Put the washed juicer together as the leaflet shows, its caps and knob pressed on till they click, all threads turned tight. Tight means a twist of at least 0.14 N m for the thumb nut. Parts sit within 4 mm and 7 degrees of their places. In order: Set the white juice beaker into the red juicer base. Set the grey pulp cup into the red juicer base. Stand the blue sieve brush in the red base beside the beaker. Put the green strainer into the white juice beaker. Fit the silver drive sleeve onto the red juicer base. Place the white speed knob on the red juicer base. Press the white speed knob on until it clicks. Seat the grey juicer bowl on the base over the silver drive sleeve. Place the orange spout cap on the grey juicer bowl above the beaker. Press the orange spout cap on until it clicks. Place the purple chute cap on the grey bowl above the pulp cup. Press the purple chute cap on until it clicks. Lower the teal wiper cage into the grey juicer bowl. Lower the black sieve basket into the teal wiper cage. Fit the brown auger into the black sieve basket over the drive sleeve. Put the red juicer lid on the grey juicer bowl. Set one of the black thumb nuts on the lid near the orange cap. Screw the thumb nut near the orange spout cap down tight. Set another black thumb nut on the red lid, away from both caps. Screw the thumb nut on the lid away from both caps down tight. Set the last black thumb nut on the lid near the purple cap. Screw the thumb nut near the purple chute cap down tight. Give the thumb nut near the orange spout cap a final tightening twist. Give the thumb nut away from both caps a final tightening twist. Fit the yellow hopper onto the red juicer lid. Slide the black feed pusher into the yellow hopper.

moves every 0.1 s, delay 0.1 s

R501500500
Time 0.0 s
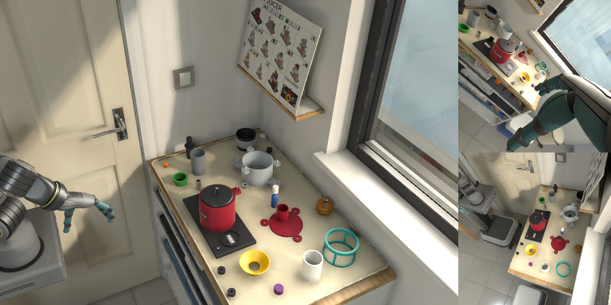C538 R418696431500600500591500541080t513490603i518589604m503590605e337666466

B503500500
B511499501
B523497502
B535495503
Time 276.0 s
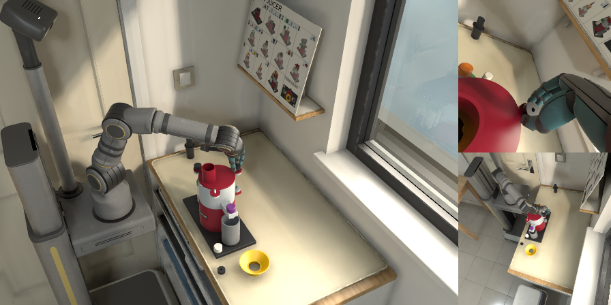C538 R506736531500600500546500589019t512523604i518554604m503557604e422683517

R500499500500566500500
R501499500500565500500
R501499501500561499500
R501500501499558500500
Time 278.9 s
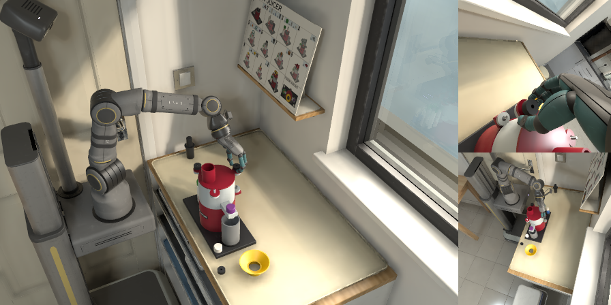C538 R505736531499600500578501437028t515519604i519561605m504559605e410678529

R502498499500442499500
R502497499500444498500i499498500
R502498500500443499500
R501499500501442499500
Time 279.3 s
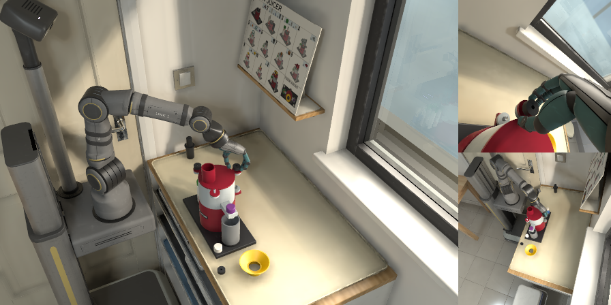C538 R505736531499600500600501503028t514519604i518560605m504559605e402677532

R501500500501438500500
R501500500501436500500
R501500500501434499500i501500500
R501500500501434499500e549520465
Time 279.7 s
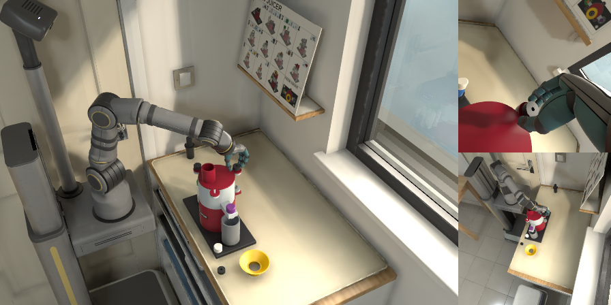C538 R506736531499600500570501571028t514519604i518559606m504559605e411678525

R500500500500433499500t499500500m500501500
R500500499500434500500i500501499
R500500499500434500500
R501500499500442501500i499501500
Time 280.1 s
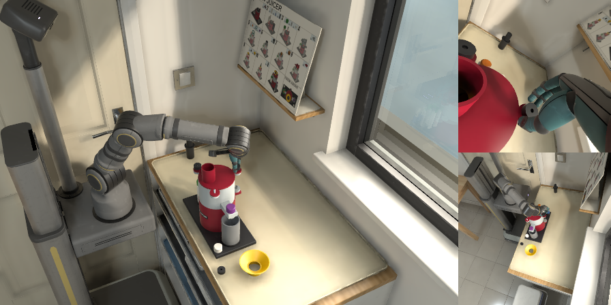C538 R506735531501600500505500600028t514519604i519560605m504560605e430687514

R501500499500462501500
hold
hold
hold
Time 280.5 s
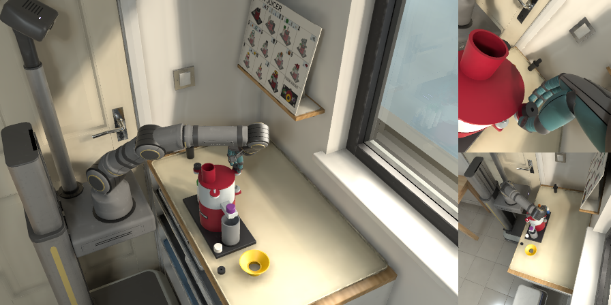C538 R506736530500600500454500589029t513519604i518561605m504560605e444698512

R500500500500500500500
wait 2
R500499500500501500500t499503500i500496500m500497500
R500499501500504500500t499509500i500490500m500491500
R500500501500513500500m500491501
R500500501500525500500t500504499i500498499m500501500
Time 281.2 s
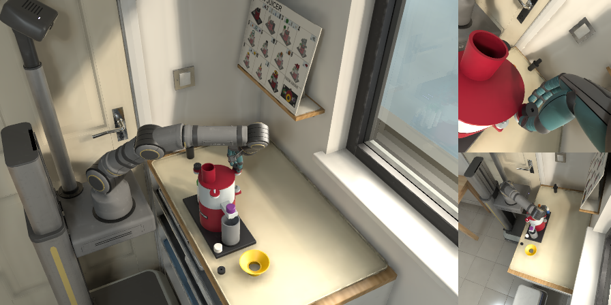C538 R506736530500600500454500589024t513521604i518557606m504558605e443697512

R500500501500541500500t501509497i500498498m500502499
R500500501500554500500t502514496i500495498m500500498
R500499502500563500500t502511497i500496499m500499499
R500499502500565500500t502511497i499495498
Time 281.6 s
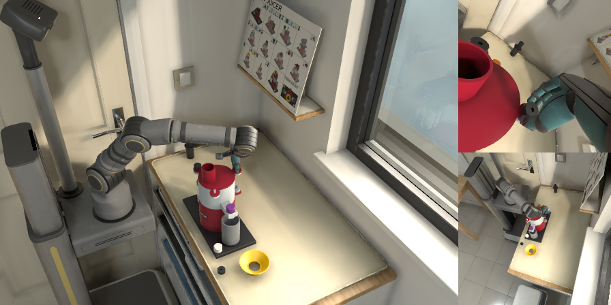C538 R506736531500600500487500599021t512522604i518555605m504557605e432689513

R500499502500566500500t503511497i499494498m500498499
R500500501500566500500t503513497i499492498m500495499
R501499501499566499500
R501499501499565499500
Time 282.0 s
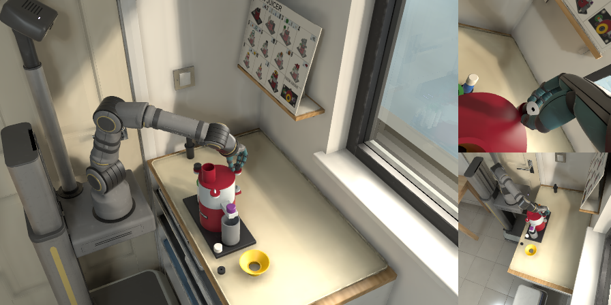C538 R506736531499600500571501571019t511524604i518555605m503557605e413679523

R501499501499561499500
R501500501500558500500
R501500501500556500500
R501500500499556500500
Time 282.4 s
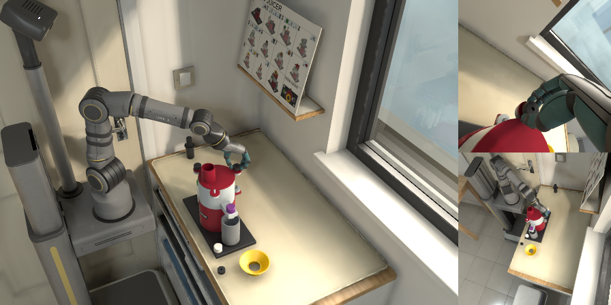C538 R506736531499600500600501510019t512525604i518556605m503557605e403677531

R501500500499558500500
R501500499499561500500
R501499499499564500500t503510497i499489497e551510478
R501499499498566500500
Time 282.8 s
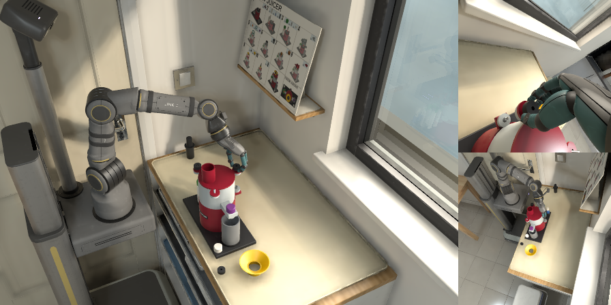C538 R506736531499600502577502436019t512525604i518557605m503557605e408678530

R501499499498567500500
R500500499498567500500
R499500500499558500500
R499500500499537501500
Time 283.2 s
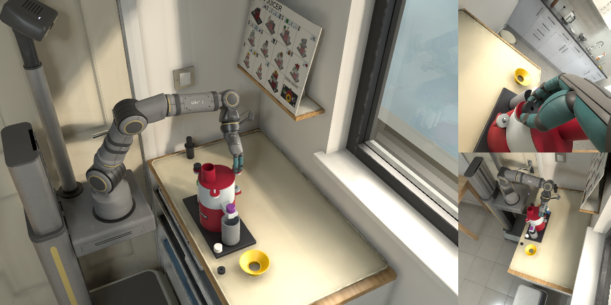C538 R507736531500600501505501400019t514524604i518556605m503556605e430685525

hold
Rt500512496i500491497
hold
hold
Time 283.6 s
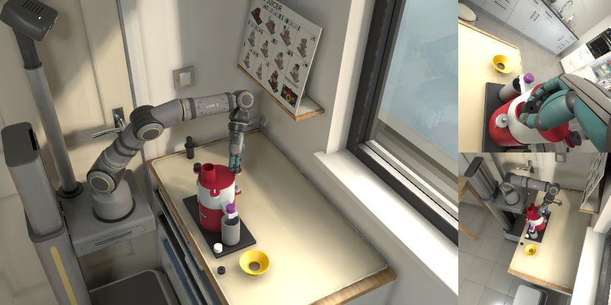C538 R507736531500600500473500404019t514524604i518556605m503556605e439691527

R499499500500498500500t500508498i499495499m500498499
R499499500500495500500t500501500i499499500m500499500
R499499500500486500500t500499500i500501500m500501500
R500499500500475500500t500498500i500501500m500502500e479487494
R500499500501458499500t500498500i500502500m500503500
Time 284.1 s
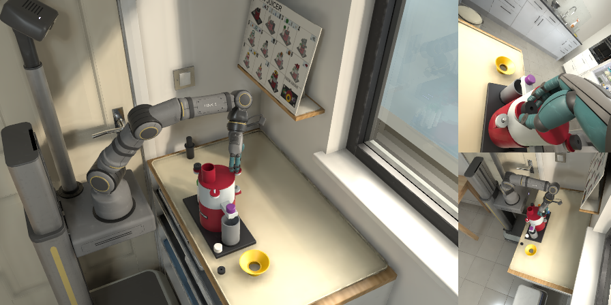C538 R506736531500600500478500402021t515522604i518557605m503556605e437690527

R500499500501445500500t499498500i500502500m500503500
R499499501500437500500i500502500
R499500501500435500500t499498500
R499500501500435500500t499498500m500501500
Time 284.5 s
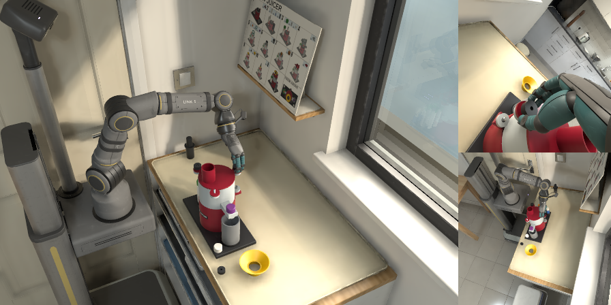C538 R506736531500600501538501407026t514520604i518559605m503559605e421681525

R499500500500437500500
R500499499500440499500t499499500
R501498499501443499500
R502498499501444498500
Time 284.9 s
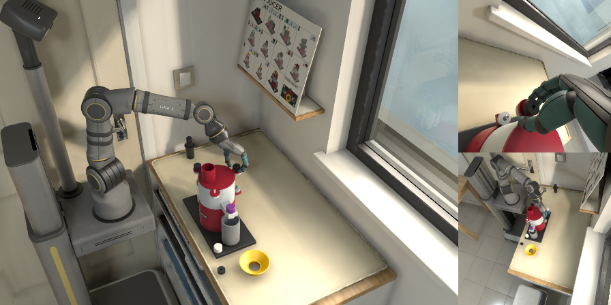C538 R505736531498600500595501469029t514519604i518561606m503560605e404677532

R502499499501444499500
R501499499500442499500
R501500500500438499500
R501500501501435499500
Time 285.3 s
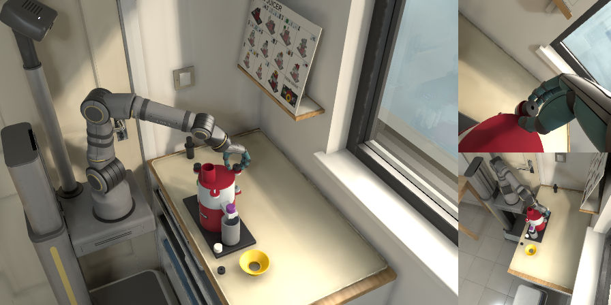C538 R505736531499600500593501537029t513519604i518560606m503560605e405677529

R501500500501434500500
R501500499500434500500e550520463
R500500499500434500500
R500500499501434500500
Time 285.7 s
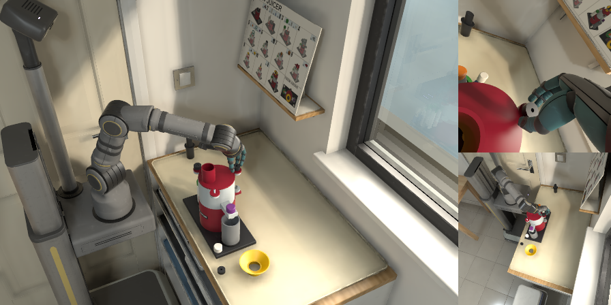C538 R506736531500600499536501593029t513519604i518560606m503560605e420681519

R500500499501434500500
R501500500500441500500
R500500500500462500500
R500500500
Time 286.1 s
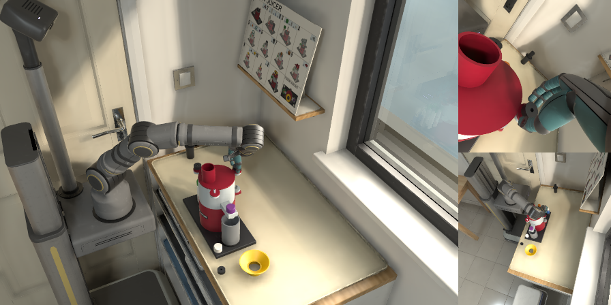C538 R506736531501600500461500592029t513519604i518560606m503560605e439694511

hold
hold
hold
Rt499504500i500495500m500496500
R500500500500504500500t499509500i500490500m500491500
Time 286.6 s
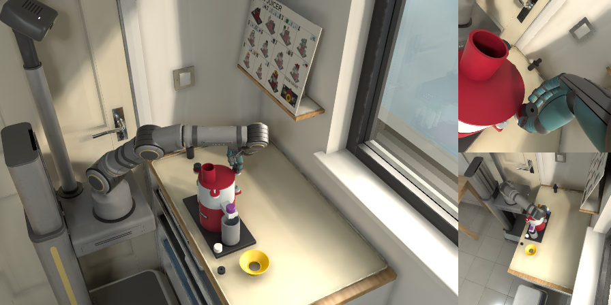C538 R506736530500600500454500589029t513519604i518560606m503560605e443697512

R500500500500513500500t500502500i500498500m500499500
R499499501500525500500t501506499i500497499m500500499
R499499501500541500500t501510497i499495498m500500499
R500499502500554500500t502513496i499493497m500497498
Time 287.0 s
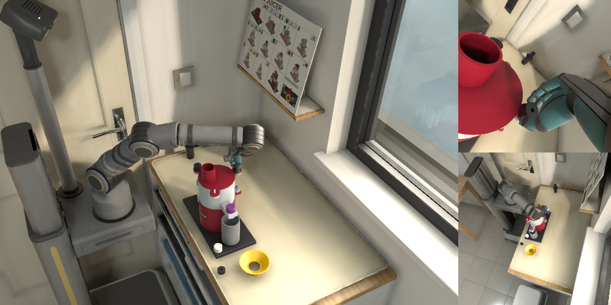C538 R506736531500600500472500596022t512522605i518555605m503557605e440694511

R500499502500562500500t502511497i499495498m500498499
R500499502500565500500t502507499i500496499m500499500
R500499501500566500500t502508498i500496499
R501499501500566500500t502510498i500495499m500498500
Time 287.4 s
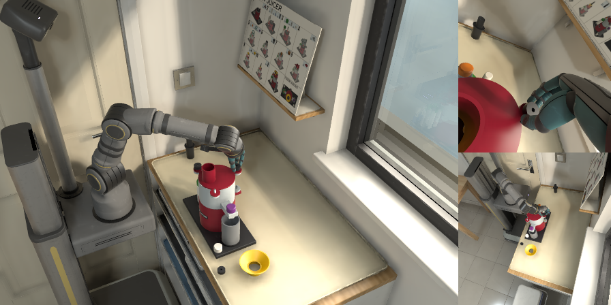C538 R506736531500600500546501589020t512523604i518555605m503557605e422683517

R501500501500566500500t502510497i499493498m500497499
R501500500500565499500
R501500500500561499500t502511497i499491497m501494498
R501500500499557500500
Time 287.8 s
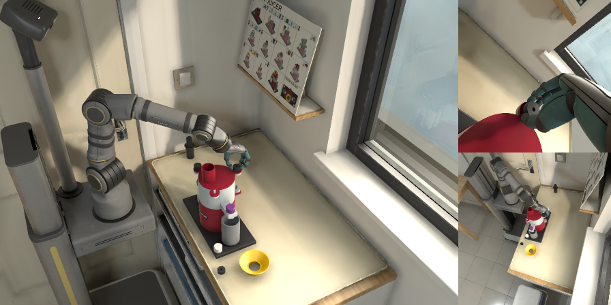C538 R506736531499600500596501527019t512525604i518556605m503557605e406677529

R501500500499556500500
R501500500499556500500m500493498
R501500500499558500500
R501499499499561500500
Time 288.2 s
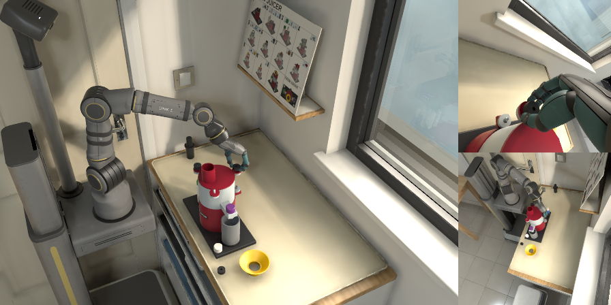C538 R506736532499600501591501459018t513526604i518556605m503557605e403677532

R501499498499565500500e552511476
R500499498498566500500
R500499498499567500500
R499499499499567501500
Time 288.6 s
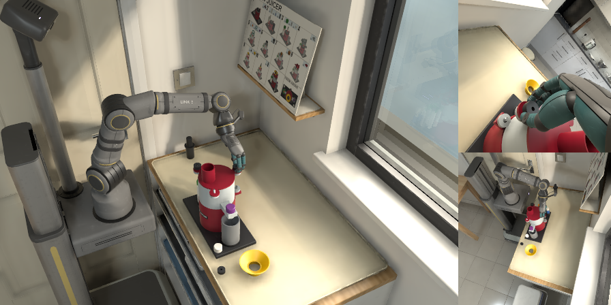C538 R507736531500600501536501407018t514525604i518556605m503556605e419680526

R499500499499558501500
R499500500498537501500
Rt498511497i499491498
hold
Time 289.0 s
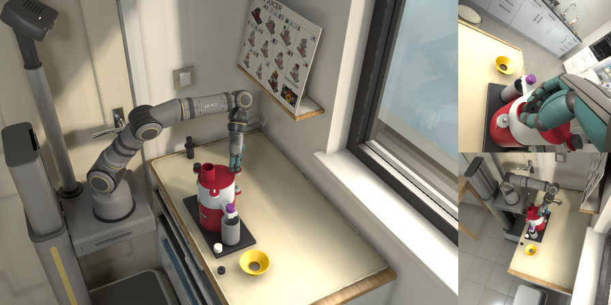C538 R507736531501600500474500403018t514525604i518555605m503556605e438690526

hold
hold
R498500501500498501500t499507498i500495499m500497499
R498500501500496501500t500501500i500499500m500499500
R498500501500487501500t500499500i500501500m500501500
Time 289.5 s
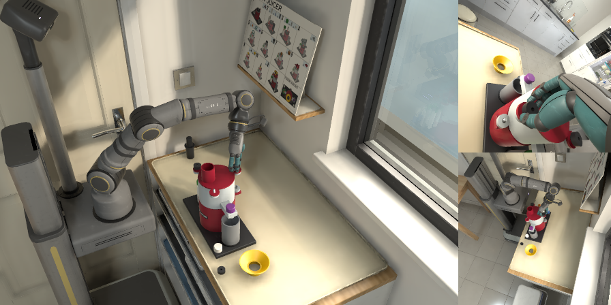C538 R507736531500600500473500404019t514524604i518555605m503555605e439691527

R499500501500475500500t500499500i500502500m500502500e480487493
R499500501501458500500t499498500i500502500m500503500
R499499500501444500500t499498500i500502500m500503500
R499499500500437500500t499498500m500502500
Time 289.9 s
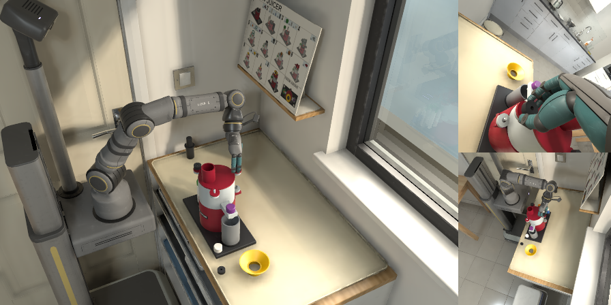C538 R506736531500600501508501400023t515522604i518558606m503558605e432687525

R499499500499435500500
R499500501500436500500
R499500500500438500500
R500499500501441499500
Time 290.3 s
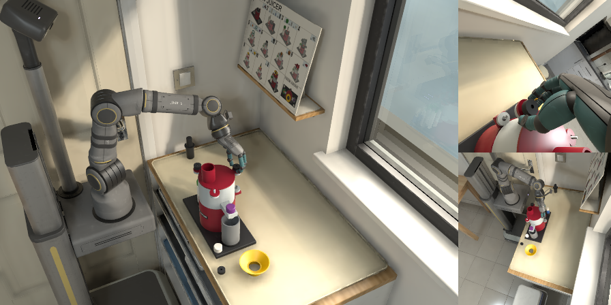C538 R506736531499600500571501429026t514521604i518560606m503559605e410678529

R502498499500444499500i499498499
R502498499500444499500i499497499m500499500
R502499500500444499500
R501499500501442499500
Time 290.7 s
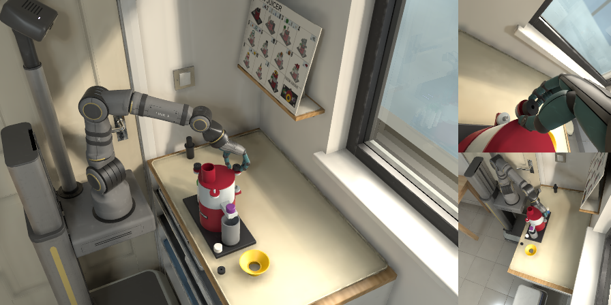C538 R505736531499600500600501501027t514520604i518560605m503559605e402677533

R501499501501439499500
R501499500501436499500i500498500
R501500500500434499500
R500500500500433500500t500499500i501500500e549519463
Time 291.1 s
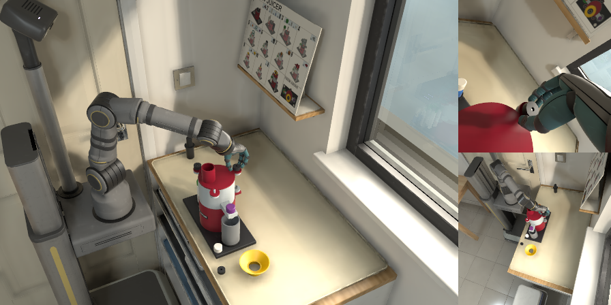C538 R505736531500600500572500569025t514520604i518558605m503559605e411678525

R500500499500433500500i500501500m500501500
R500500498501434500500t499499500i500502500
R501500499501435500500t499499500
R501501499500440500500m501501500
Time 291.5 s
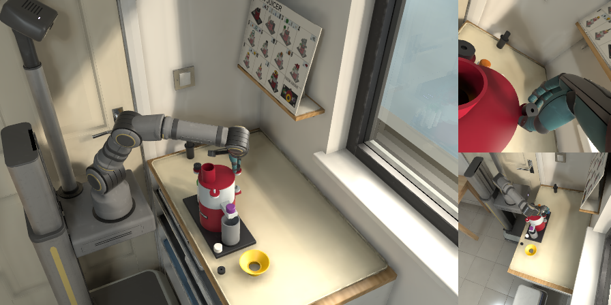C538 R505736531500600500498500600027t514519604i518559605m503559605e429687513

R500501500500460501500
R500500500500481501500
R499499500
hold
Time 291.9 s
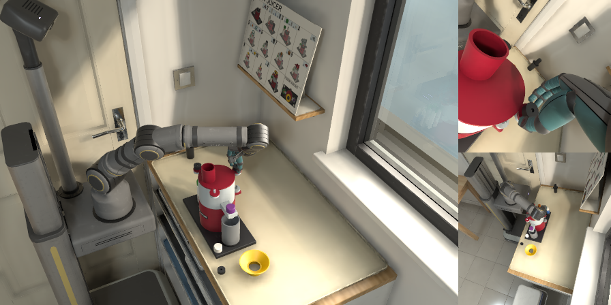C538 R506736531500600500454500589028t513519604i518560605m504560605e443697512

hold
R500500500500501500500t500503500i500498500m500497500
R500499500500504500500t500509500i500492500m500492500
R500499501500513500500t500505500i500495500m500496500
R500499501499525500500t500504499i500499500m500501500
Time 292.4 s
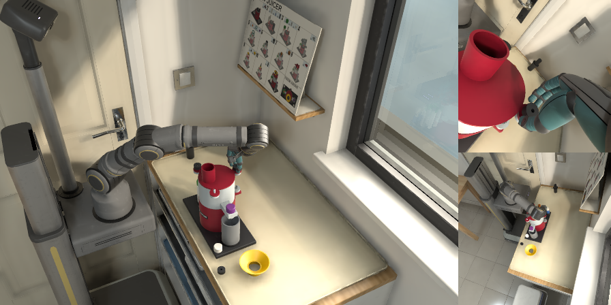C538 R505736530500600500455500589024t513521605i518558605m504558605e443697512

R500500502499541500500t501509497i500498499m500500499
R500500502500554500500t501511497
R500499502500563499500t501509498
R500499502500566499500t501509498i499496499
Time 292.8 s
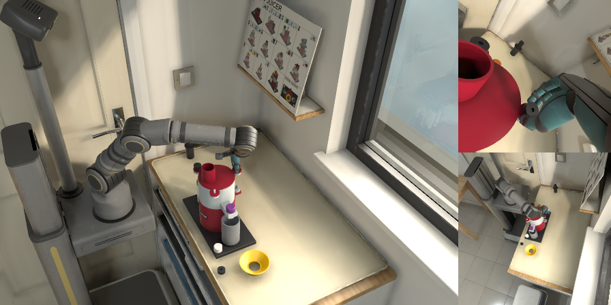C538 R506736531499600499497501600020t512523604i518555605m504557605e432689512

R500499502500566500500t502510497m500498499
R501499501500566500500t503511497i499495498
R501499501500566500500t503512497i500492498m500495499
R501499500500566499500
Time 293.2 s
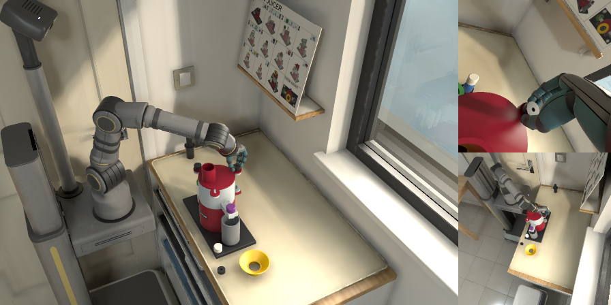C538 R506736531499600500571501571020t511524604i517556605m504557605e413679523

R501499500500562499500
R501499501500558499500
R501500501499555500500
R501500500499555500500
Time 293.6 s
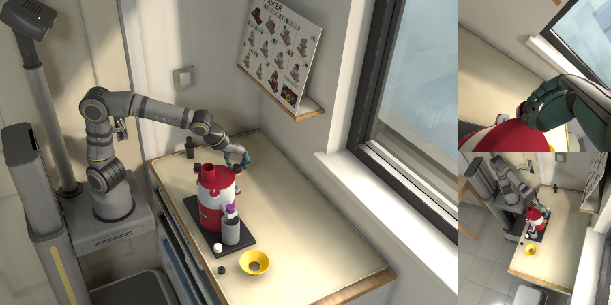C538 R506736531499600501600501501019t512525604i518556605m504558605e403677532

R501500500499556500500
R501499499499560499500
R501499499499564499500e550510476
R501499499498566500500
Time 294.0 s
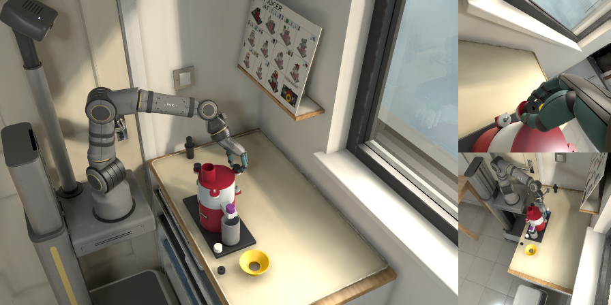C538 R506736531499600501578502437019t513525604i518557605m504558605e408678530

R500499498499567500500
R500499499499567500500
R499500499499560500500t501510497
R499500500499539501500
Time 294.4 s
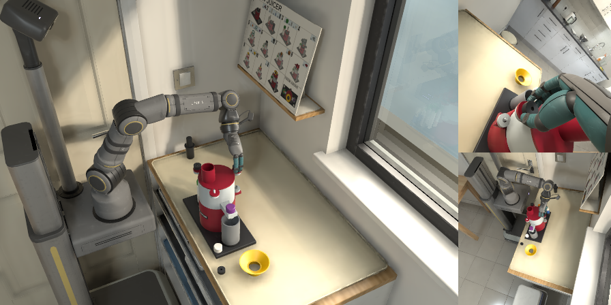C538 R507736531501600501507501400019t513525604i518556605m504557605e430685524

hold
hold
Rt500512497
hold
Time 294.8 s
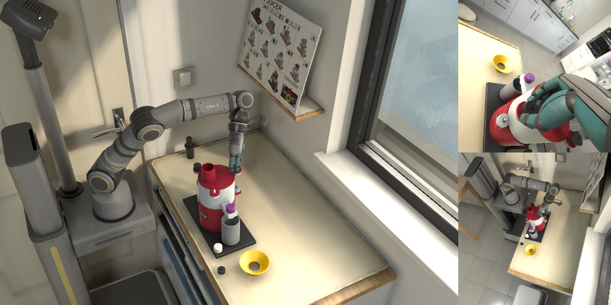C538 R507736531500600500472500404019t514524604i518556605m504556605e439691526

Rt500508498i499495499m500497499
R499500500500498500500t500502500i500499500m500499500
R498500500500494500500t500499500i500501500m500501500
R498500500500484500500t500498500i500501500m500502500
R499499500500472500500t500498500i500502500m500503500e476485493
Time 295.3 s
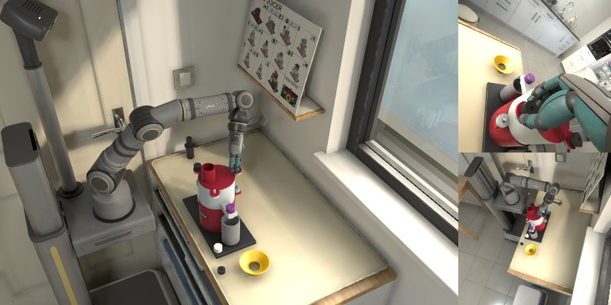C538 R506736531500600500476500403022t514522605i518557605m504557605e438690526

R499499500500456500500t499498500i500502500m500503500
R499499500500443500500i500502500
R499499500500436500500t500498500
R499500500500435500500t499498500
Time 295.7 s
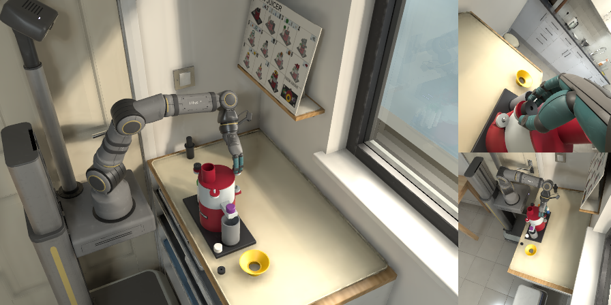C538 R506736531500600500531500405026t513521605i518559605m504560605e426683524

R499500500500437500500
R500500500501439500500
R501499499501442499500
R502498499500444499500i499499500
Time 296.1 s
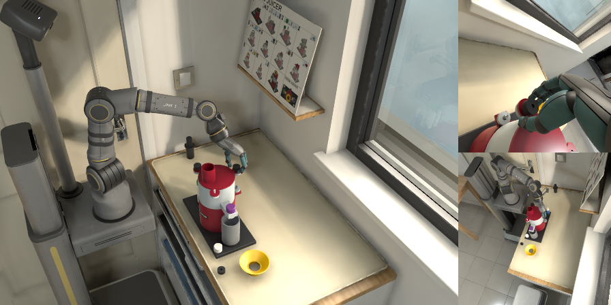C538 R505737531498600501589502454029t513519605i518561606m504560605e406678532

R502498498500444498500
R502498499500444499500
R502499499501442499500
R501500500500438500500
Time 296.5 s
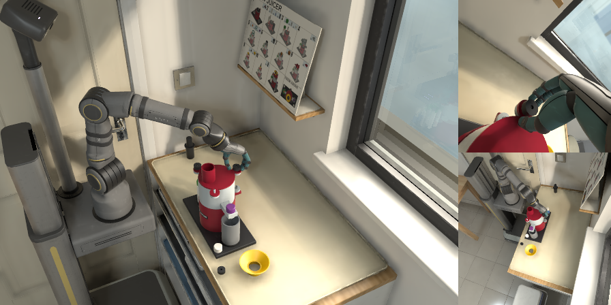C538 R506736530499600500598501521029t513519605i517561606m504560605e403677531

R501500501501435499500
R501500501501434499500
R501500500501434500500e550521462
R501500500500434500500
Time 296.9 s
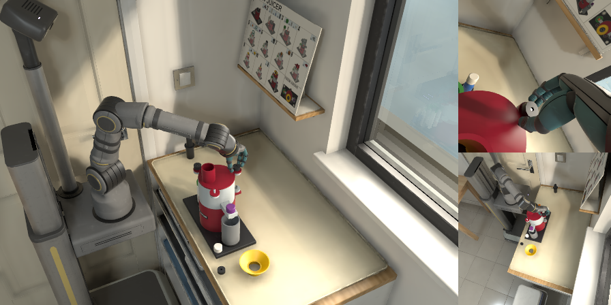C538 R506736531500600500562500579029t513519605i517560606m504560605e416680522

R501500499500434500500
R500500500500434500500
R500500500500443500500
R500500500500464501500
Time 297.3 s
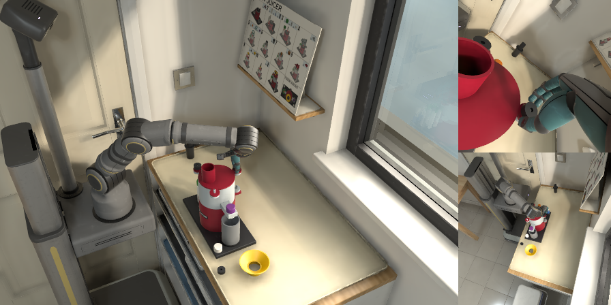C538 R506736531500600500474500597029t513519605i517560606m504560605e435691511

R500500500
hold
R500500500500500500500
hold
hold
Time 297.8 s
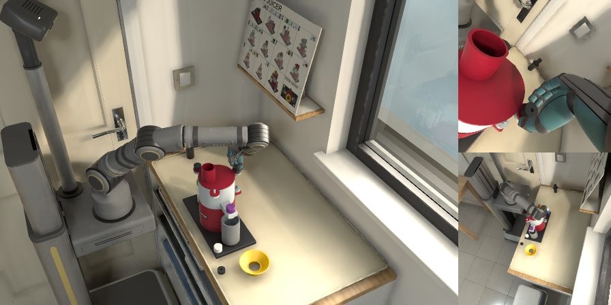C538 R506736531500600500454500589029t513519605i517560606m504560605e444698512

R500499500500501500500t500505500i500494500m500496500
R500499500500504500500t500511500i500489500m500490500
R500500500500513500500t500503500i500497500m500499500
R500500501500524500500t500507498i500497498m500500499
R500500501500538500500t502512496i500494497m500500499
